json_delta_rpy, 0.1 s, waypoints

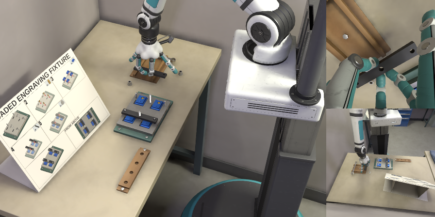R 485 -215 62, 1 0 -100, 22 98 0, 20, tips 0 -19 147, 100 -33 140, 10 15 146, -10 15 147, -95 -31 143. Base. Camera 157 1304 1364, 12 -70 -70, -98 -18 1

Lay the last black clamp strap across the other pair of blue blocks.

{"arm": {"position": {"x": -11.4, "y": 55.7, "z": 15.2}, "rotation": {"roll": 0.1, "pitch": 0.1, "yaw": -0.3}, "grip": 0.03, "thumb": {"thumb_x": 0.0, "thumb_y": 11.7, "thumb_z": -6.9}, "index": {"index_x": -0.1, "index_y": 0.1, "index_z": 0.3}, "middle": {"middle_x": -4.8, "middle_y": -8.1, "middle_z": -4.6}, "ring": {"ring_x": 4.2, "ring_y": -9.7, "ring_z": -5.0}, "little": {"little_x": -4.6, "little_y": -1.4, "little_z": -3.4}}, "base": {"forward": 0.0, "left": 0.8, "turn_left": 0.0}}
